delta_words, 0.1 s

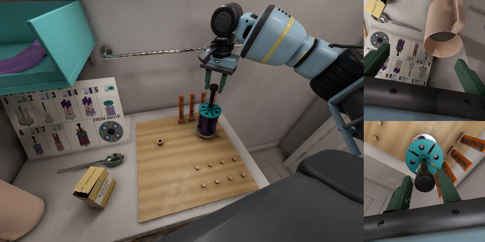R 119 286 460, -1 100 1, -85 -1 52, 42. L -421 199 36, -16 90 39, -93 0 -37, 110. Base. Camera 560, 0 71 70, 100 0 0

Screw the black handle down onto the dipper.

R down 1 ccw 27 tipright 1 L right 0 B500500500
